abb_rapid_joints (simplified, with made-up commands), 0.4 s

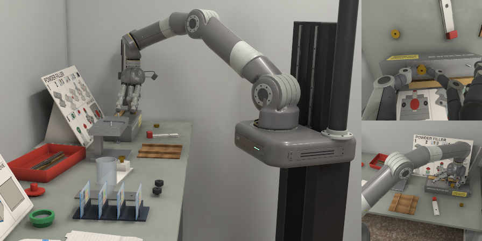R joints 68 53 4 55 -27 88 -153, 362 -644 99, 3 4 -100, 46 89 5, 22, tips 0 -24 175, 30 123 158, 0 21 177, -30 124 158. Torso joints 691. Base. Camera 819 1273 493, -32 -92 -22, -94 33 2
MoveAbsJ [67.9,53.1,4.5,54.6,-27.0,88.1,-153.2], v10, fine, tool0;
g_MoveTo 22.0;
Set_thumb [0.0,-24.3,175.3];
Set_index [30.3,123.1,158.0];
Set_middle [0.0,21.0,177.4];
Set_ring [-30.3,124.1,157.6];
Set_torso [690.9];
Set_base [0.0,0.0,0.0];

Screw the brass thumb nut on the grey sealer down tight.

MoveAbsJ [65.8,51.7,-0.7,57.4,-20.7,84.6,-124.9], v60, fine, tool0;
g_MoveTo 3.0;
Set_thumb [0.0,-3.0,166.4];
Set_index [30.3,112.4,166.2];
Set_middle [0.0,-11.3,161.6];
Set_ring [-30.3,111.1,167.6];
Set_base [-0.1,0.0,0.0];
